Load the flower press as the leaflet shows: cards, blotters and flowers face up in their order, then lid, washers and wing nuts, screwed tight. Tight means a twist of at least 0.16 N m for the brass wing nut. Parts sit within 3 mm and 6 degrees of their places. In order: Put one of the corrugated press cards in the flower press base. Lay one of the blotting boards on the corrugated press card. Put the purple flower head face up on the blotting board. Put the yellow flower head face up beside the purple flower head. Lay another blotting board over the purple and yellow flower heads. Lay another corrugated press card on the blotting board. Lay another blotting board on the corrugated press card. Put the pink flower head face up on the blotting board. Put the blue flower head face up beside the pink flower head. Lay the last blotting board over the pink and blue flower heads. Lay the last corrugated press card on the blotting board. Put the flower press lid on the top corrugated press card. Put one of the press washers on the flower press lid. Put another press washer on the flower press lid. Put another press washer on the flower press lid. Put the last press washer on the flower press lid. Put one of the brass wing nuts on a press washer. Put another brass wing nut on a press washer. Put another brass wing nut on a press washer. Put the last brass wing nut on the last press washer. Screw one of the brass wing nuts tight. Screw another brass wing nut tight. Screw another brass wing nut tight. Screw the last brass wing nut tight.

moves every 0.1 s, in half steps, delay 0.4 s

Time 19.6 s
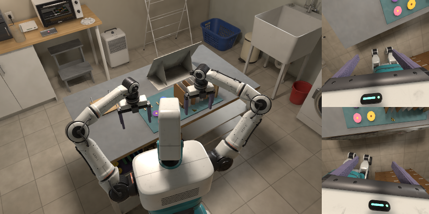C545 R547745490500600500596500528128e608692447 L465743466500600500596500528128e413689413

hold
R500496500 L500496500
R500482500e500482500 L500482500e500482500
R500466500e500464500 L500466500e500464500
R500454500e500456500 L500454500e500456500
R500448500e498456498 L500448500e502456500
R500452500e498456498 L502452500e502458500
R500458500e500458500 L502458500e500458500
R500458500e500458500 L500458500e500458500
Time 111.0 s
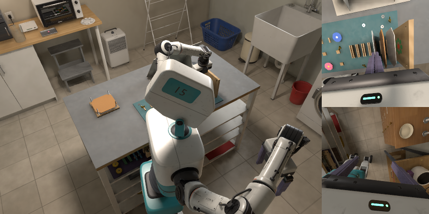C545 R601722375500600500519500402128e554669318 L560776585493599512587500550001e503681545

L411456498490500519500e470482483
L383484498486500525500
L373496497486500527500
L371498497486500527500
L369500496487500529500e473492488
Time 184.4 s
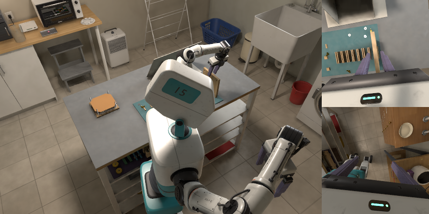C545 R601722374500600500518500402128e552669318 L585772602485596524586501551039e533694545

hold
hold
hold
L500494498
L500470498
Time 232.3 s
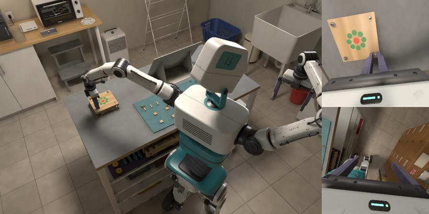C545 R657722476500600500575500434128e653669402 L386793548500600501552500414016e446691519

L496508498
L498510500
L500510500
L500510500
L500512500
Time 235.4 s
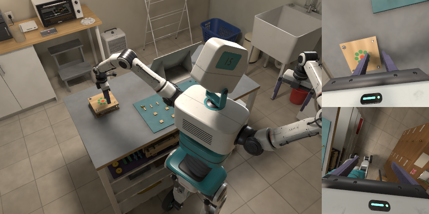C545 R657722476500600500575500434128e653669402 L404787559500600500545500411050e455679522

B483501459
R500500502 B491500477
B501500498
R503500506 L500500500 B515500519
L500500500 B528501538
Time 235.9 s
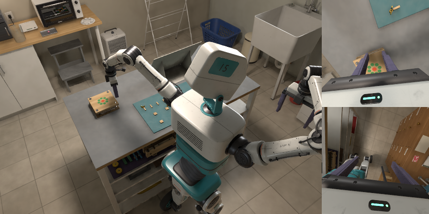C545 R652722448500600500562500422128e635669377 L418787575500600500529500404050e462679530

L500500500 B537502550
R502502504 B539502553
B534501546
B523501532
L498500498
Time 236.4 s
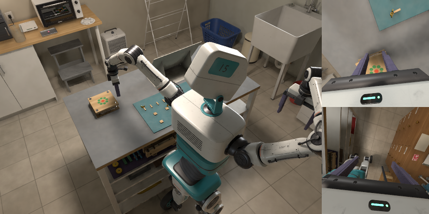C545 R654722452500600501563500423128e639669380 L418787575500600500530500405050e463679531

R497498494 L498500500
hold
hold
hold
hold
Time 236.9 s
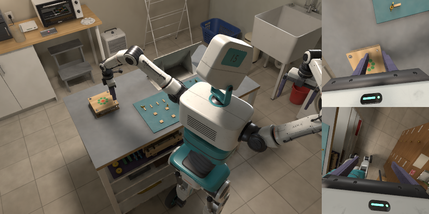C545 R664722479500600500574500432128e658669405 L412787567500600500543500410050e463679528

hold
hold
hold
L504478504502508500500
L515460509504518502491
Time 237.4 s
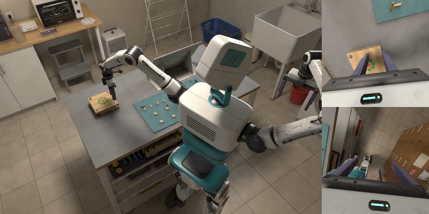C545 R663722478500600500573500432128e657669404 L412787567500600500543500410050e463679529

L552468523504528504500
L590492542504534504484
L609506553504536504500
L611508554506536503494
L611508552506536503500
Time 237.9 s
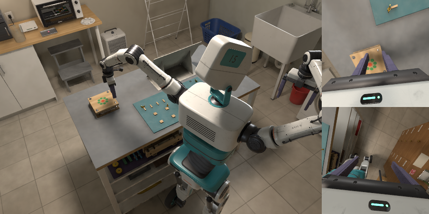C545 R663722478500600500573500432128e657669404 L415782568499600502535502406050e464676527

L613506552506536503500
L613508554506536503500
L613508554504538504500
L613508554504538504500e530494525
L613508554506536503500e526498526
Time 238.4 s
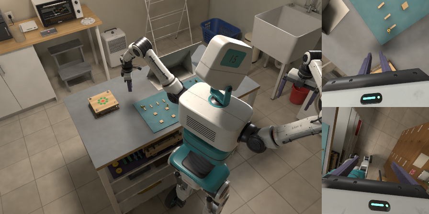C545 R663722477500600500573500432128e657669404 L444783582496600508501508400028e475667529

L611508554507536505500e531500531
L611506554505536506500e538502539
L613506554505536506500e536506541
L613508554505536506500e524514540
L613508554505536506500e510524541
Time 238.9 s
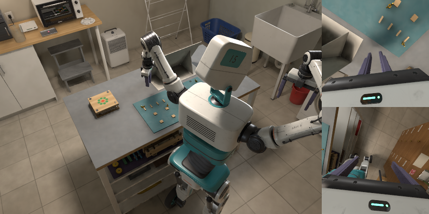C545 R663722478500600500573500432128e657669404 L475785597495599514466511407028e486664537

L611508554505536508500e502532544
L611508554507536507500e500542550
L613508554505538508500e501550556
L613508554505538510500e505560562
L613506556507536509500e519562561
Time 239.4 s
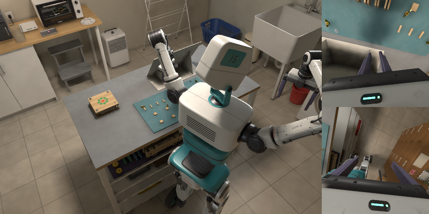C545 R663722478500600500573500432128e657669404 L506788612493598519435510424028e495667548

L611508554507536509500e545554556
L605514551505536510500e563548551
L578540537503530508500e562542539
L546562520502522504500e549538530
L521564508502514502500e524536522
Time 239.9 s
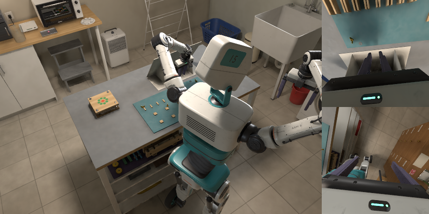C545 R663722478500600500573500432128e657669404 L537790627491596526413505451028e498681564

L506550503502508500500e503532516
L500528500502504500500e495522508
hold
hold
L500500500
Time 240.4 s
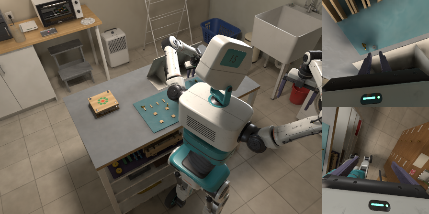C545 R663722478500600500573500432128e657669404 L551802634490595529405500470028e512693575

hold
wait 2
L500516500
L502530502
L502528502498500500500
L502518502
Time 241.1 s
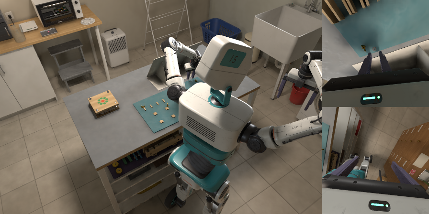C545 R663722478500600500573500432128e657669404 L551804634491595530404500471028e511695576

L500514500
L500510500500500500486
hold
hold
hold
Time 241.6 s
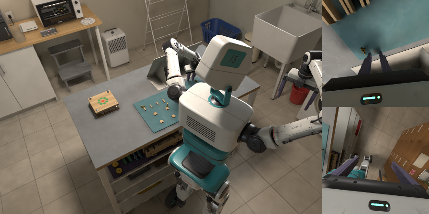C545 R663722478500600500573500432128e657669404 L551810635491595529404500471028e513698577

L498502500500500500500
hold
L500498500
L500478500500498500500
L498452498500494500500
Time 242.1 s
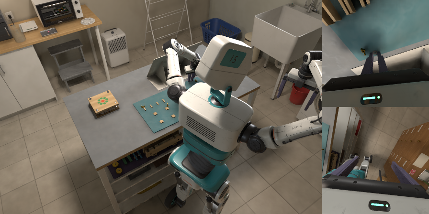C545 R663722478500600500573500432128e657669404 L552811635491595529404500471016e513699577

L485430491498486498500
L464424483496478496500
L431446466496468496500
L399474451496462496500
L385490444494460497500
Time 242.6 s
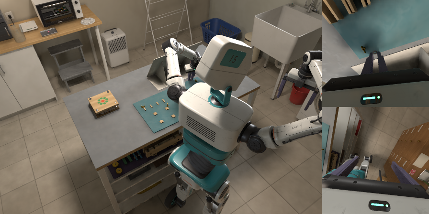C545 R663722478500600500573500432128e657669404 L551806634491595529405500469016e512696576

L384494442494458497500
L384494442494458497500
L384494440494458499500
L384494440494458501500
L382492440494458501500
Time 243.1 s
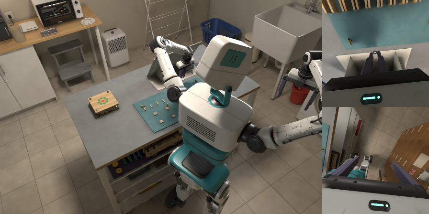C545 R663722478500600500573500432128e657669404 L531794624488597522418503443016e492689567

L380492442496458500500
L380492442496458502500
L382490442496458504500
L382490440496458504500
L382490442496458504500
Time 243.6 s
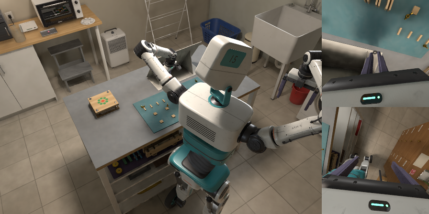C545 R663722478500600500573500432128e657669404 L501792608485598512446502416016e473684550

L382490442496458504500
L384490442496458504500
L384490442497458506500
L384490442499458508500
L384492442499458508500
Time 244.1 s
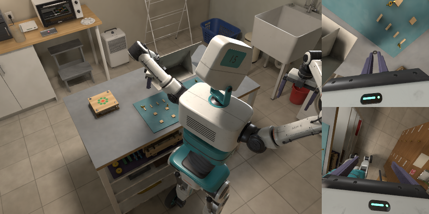C545 R663722478500600500573500432128e657669404 L469790592480598503482499402016e468676534

L384490442499458508500e486506483
L389492446499460510500e485510487
L405494452499462510500
L426498460499466508500
L458506478499478506500
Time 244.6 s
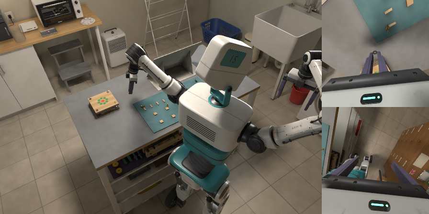C545 R663722478500600500573500432128e657669404 L438787576477597493522498402016e466674525

L485514493498490504500
L498516500
L500518502500498502500
L500516500
L500514500
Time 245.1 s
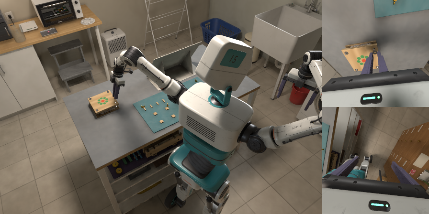C545 R663722478500600500573500432128e657669404 L415787564475595484552499414016e463677524

L502508500
hold
L500500500
hold
hold
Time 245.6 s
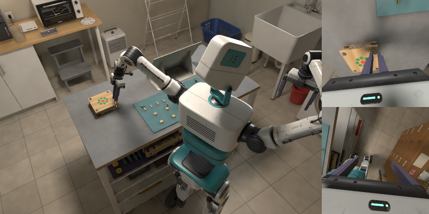C545 R663722478500600500573500432128e657669404 L415791564474595483554500416016e462678526

hold
L498502500
L494504501
L492506499
L490506499
L490504497
L490504497
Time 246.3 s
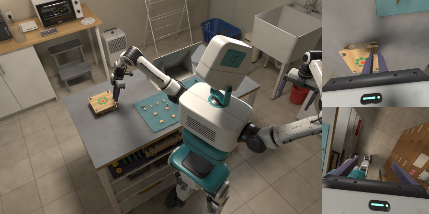C545 R663722478500600500573500432128e657669404 L415792564474595483553500416016e462679527

L494508499
L496510500
L498510500
L500510500
L500512500
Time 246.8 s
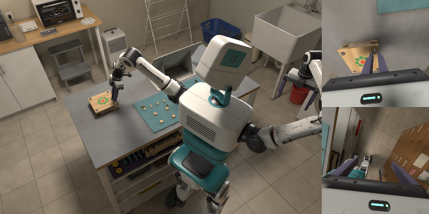C545 R663722478500600500573500432128e657669404 L412793564474595483554500416016e461680527

L500512500
L500512500
L500510500
L500508500500500500512
hold
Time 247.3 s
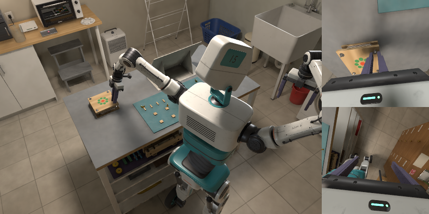C545 R663722478500600500573500432128e657669404 L412796564474595483554500416016e460682528

hold
hold
hold
hold
hold
